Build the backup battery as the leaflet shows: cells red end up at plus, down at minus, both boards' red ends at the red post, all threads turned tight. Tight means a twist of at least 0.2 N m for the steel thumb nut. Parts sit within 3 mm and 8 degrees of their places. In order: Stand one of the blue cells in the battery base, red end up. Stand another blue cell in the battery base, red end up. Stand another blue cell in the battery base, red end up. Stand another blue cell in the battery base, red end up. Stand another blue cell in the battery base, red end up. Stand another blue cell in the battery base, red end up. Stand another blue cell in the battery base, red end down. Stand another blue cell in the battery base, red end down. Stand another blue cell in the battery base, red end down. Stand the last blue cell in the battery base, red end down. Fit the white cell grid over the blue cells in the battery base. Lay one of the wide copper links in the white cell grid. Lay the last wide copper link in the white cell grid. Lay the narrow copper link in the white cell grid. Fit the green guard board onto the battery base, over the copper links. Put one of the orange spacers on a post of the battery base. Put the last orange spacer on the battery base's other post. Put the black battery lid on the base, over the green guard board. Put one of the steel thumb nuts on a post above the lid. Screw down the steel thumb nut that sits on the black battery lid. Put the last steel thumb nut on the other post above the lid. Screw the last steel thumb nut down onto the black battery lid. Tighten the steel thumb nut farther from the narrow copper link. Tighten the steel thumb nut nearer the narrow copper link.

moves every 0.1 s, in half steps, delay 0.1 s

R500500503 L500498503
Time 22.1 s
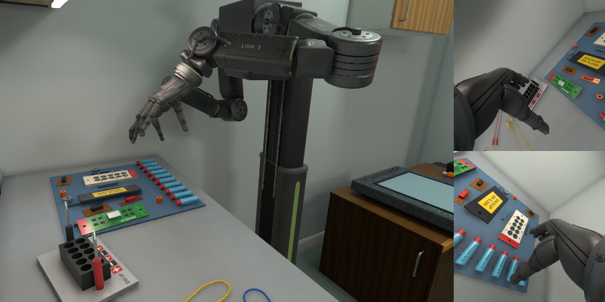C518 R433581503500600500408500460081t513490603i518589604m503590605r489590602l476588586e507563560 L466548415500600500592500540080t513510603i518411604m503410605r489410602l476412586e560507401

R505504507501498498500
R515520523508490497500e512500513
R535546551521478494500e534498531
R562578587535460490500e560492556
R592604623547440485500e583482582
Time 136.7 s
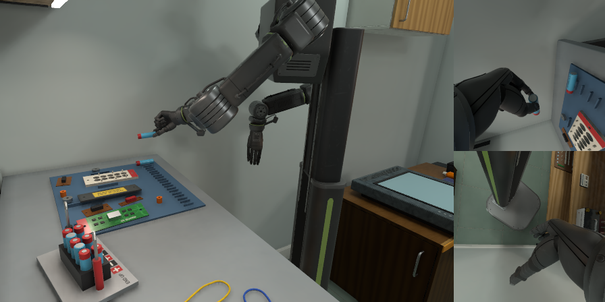C518 R535611567501580560495560420081t513490603i518589604m503590605r489590602l476588586e599533574 L437576515423557472541511409006t513475605i514449606m506463553r492466548l482467544e494540434

L501452498
L501476498
Lt503485496r500499499l500499499
hold
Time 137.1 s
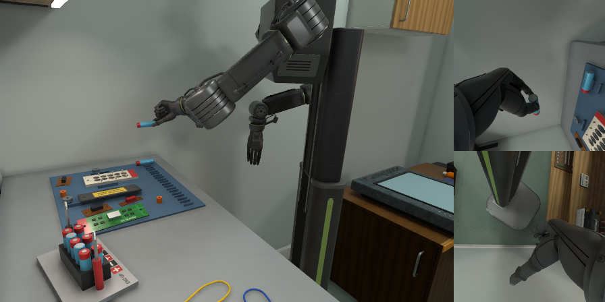C518 R535611567501580560495560420081t513490603i518589604m503590605r489590602l476588586e600533574 L437568515420555478535515408006t513475605i514449606m506463553r491465548l482466544e492536430

hold
hold
B498501500
B497502500
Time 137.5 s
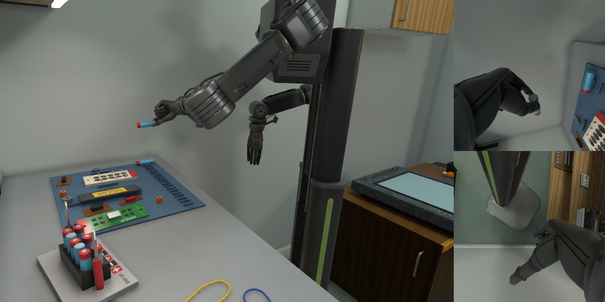C518 R535611567501580560495560420081t513490603i518589604m503590605r489590602l476588586e600533574 L437568515420555478535515408006t514475605i514449606m506463553r491465547l482465543e492536429

B497502500
hold
hold
hold
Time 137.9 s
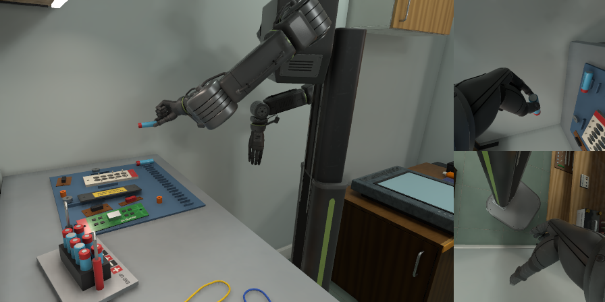C518 R537611566501580560495560420081t513490603i518589604m503590605r489590602l476588586e601533574 L438568514420555478535515408006t514475605i514449606m506463553r491465547l482465543e493536429

hold
R500504500
R503510500e500512500 L503496500e496506499
R503520500e500522500 Le493514496
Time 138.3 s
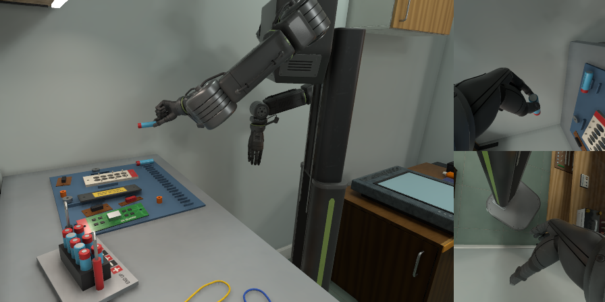C518 R536611566501580560495560420081t513490603i518589604m503590605r489590602l476588586e601533574 L438568514420555478535515408006t514475605i514449606m506463553r491465547l482465543e493536429

R503532500e500534500 Le490520497
R501540498e500542500 Le488524495
R501546498e500546500 Le485528495
R501546498e500548500 L501498498e485530495
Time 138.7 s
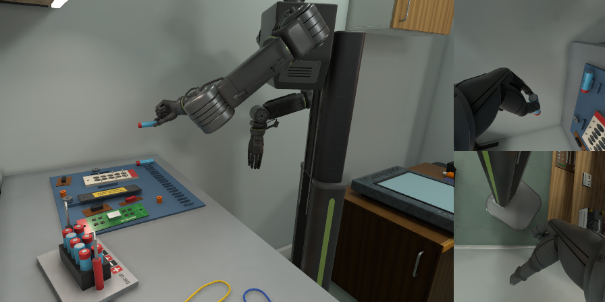C518 R536617566501580560495560420081t513490603i518589604m503590605r489590602l476588586e601538574 L438568514420555478535515408006t514475605i514449606m506463553r491465547l482465543e491539429

R501544498e500548500 Le487528497
R501540498e500542500 L501498498e489526498
R500534500e500534500 L501500498e490522499
R502524501e500524500 Le493514499
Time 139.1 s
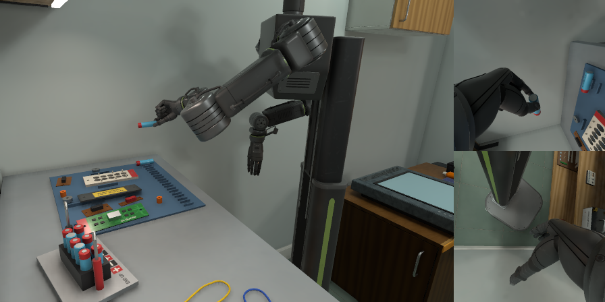C518 R536623566501580560495560420081t513490603i518589604m503590605r489590602l476588586e601545574 L438568514420555478535515408006t514475605i514449606m506463553r491465547l482465543e489543428

hold
hold
hold
R501500498 L501498480502494494500
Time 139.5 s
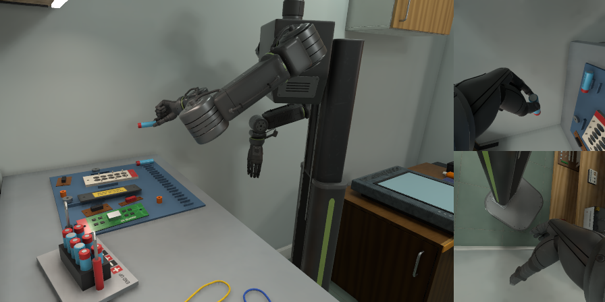C518 R536626567501580560495560420081t513490603i518589604m503590605r489590602l476588586e601548574 L438568514420555478535515408006t514475605i514449606m506463553r491465547l482465543e488545428

L500496457508488488500
L497492426513480479500
L496488407516476475500
L494488390519472472500
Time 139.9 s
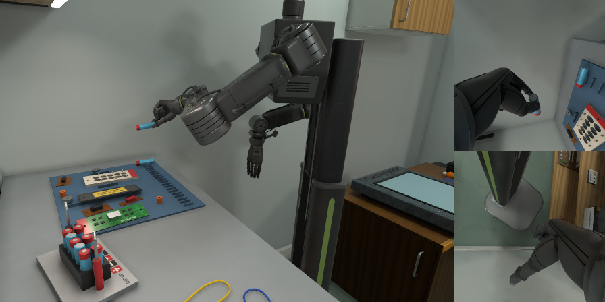C518 R536626567501580560495560420081t513490603i518589604m503590605r489590602l476588586e601548574 L438568507426562475543516411006t514475605i514449606m506463553r491465547l482465543e490545424

L495488385520470470500t500485495r500499500e531472418
L494488384522470469500
L494486384523470470500
L492488383523470470500
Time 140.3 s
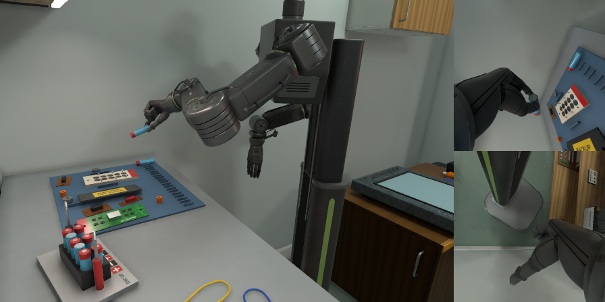C518 R536626566501580560495560420081t513490603i518589604m503590605r489590602l476588586e601549574 L437567489442576473559517421006t513474605i514449606m506463553r492464547l482465543e495541411

L492488383525470471500
L494488381525470471500
L494488381528470471500
L494488381529472472500e560448430
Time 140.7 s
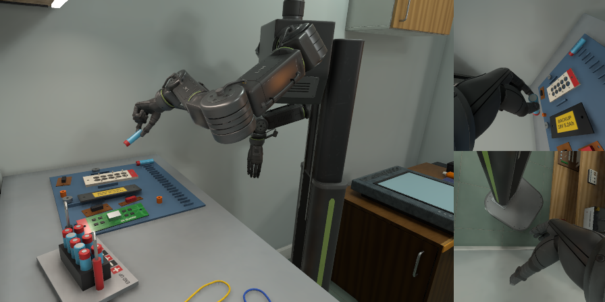C518 R536626566501580560495560420081t513490603i518589604m503590605r489590602l476588586e601549574 L436565470459588476574516434006t513474605i514449606m506463553r492464547l482465543e503535399

L492488380529472475500
L493488379531472476500
L493488379531472476500
L495490377532472478500
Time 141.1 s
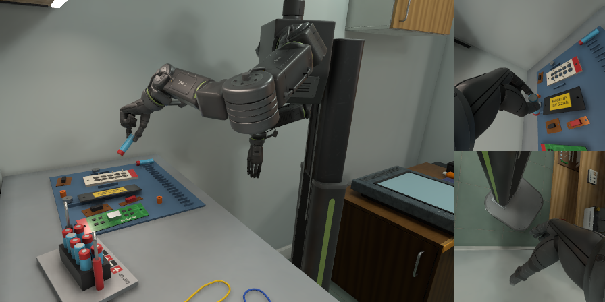C518 R536626566501580560495560420081t513490603i518589604m503590605r489590602l476588586e601548574 L436564451476596487585515449006t513474605i514449606m506463553r492464547l482465543e513527388

L493490376532472478500
L493490376534472479500
L493490376535472480500
L495490374536472483500
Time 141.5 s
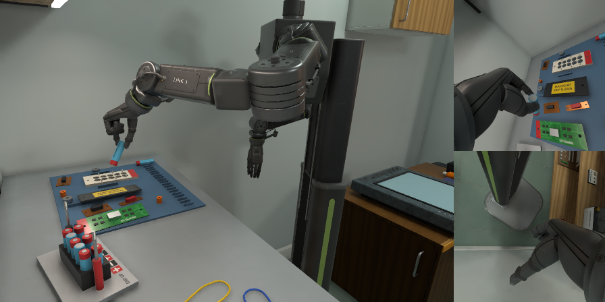C518 R536626566501580560495560420081t513490603i518589604m503590605r489590602l476588586e601548574 L435563434487599501592512463006t513474605i514449606m506463553r492464547l482465543e523520381

L495492374536472483500
L495494374537472484500
L495496374537474487500
L496498373539474488500t503486496
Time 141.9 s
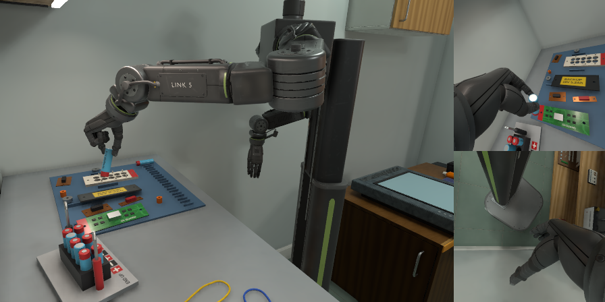C518 R537626566501580560495560420081t513490603i518589604m503590605r489590602l476588586e601548574 L435562411497597522598507482006t513474605i514449606m506463553r492464547l482465543e530515378

L496498373539474491500
L499502372539474491500
L499508375538474493500
L499530391534478495500
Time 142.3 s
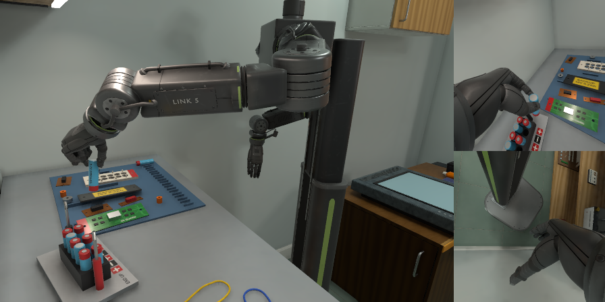C518 R536626566501580560495560420081t513490603i518589604m503590605r489590602l476588586e601548574 L434562394497592540600505496006t514475605i514449606m506463553r492464547l482465543e532515378

L497554411530482496500
L500572442520488498500e466538518
L500572469511492499500
L502552491
